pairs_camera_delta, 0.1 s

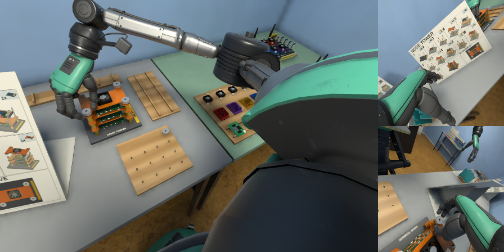R -268 -42 469, -11 64 76, -51 62 -59, 27, tips 15 26 124, 24 68 125, 6 68 125, -10 40 66, -21 39 59. L -518 230 101, -9 62 78, 29 76 -58, 96, tips 15 12 123, 21 -106 124, 4 -106 125, -13 -107 122, -28 -104 102. Base. Head -46 46. Camera 484, 9 -62 -78

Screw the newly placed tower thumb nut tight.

R: position x=-1 y=+0 z=+0 rotation rx=+0.1 ry=+0.1 rz=+0.1 grip=-7 thumb thumb_x=+0 thumb_y=+4 thumb_z=+0 index index_x=+0 index_y=-3 index_z=+0 middle middle_x=+0 middle_y=-4 middle_z=+0 ring ring_x=+0 ring_y=+0 ring_z=+0 little little_x=+0 little_y=-1 little_z=-1 | L: position x=+0 y=+0 z=+0 | base forward=+0 left=+0 turn_left=+0.0
